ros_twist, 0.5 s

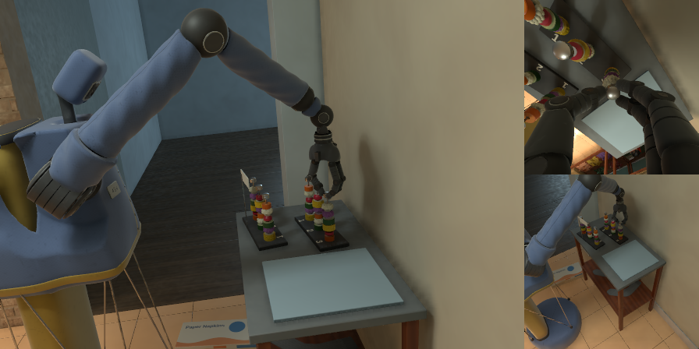R 848 16 201, 1 -1 -100, 74 -68 1, 14, tips 0 -20 176, 15 16 178, -15 18 177. Base. Camera 556 -1370 736, 5 95 -31, 99 -8 -9

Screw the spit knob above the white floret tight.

twist: {linear: {x: 0.004, y: 0.000, z: -0.002}, angular: {x: 0.02, y: -0.02, z: -2.02}}
gripper: {position: 0.000}
thumb: {thumb_x: 0.000, thumb_y: 0.003, thumb_z: -0.001}
index: {index_x: 0.000, index_y: -0.003, index_z: -0.001}
middle: {middle_x: 0.000, middle_y: -0.005, middle_z: -0.002}
cmd_vel: {linear: {x: 0.000, y: 0.000}, angular: {z: 0.000}}
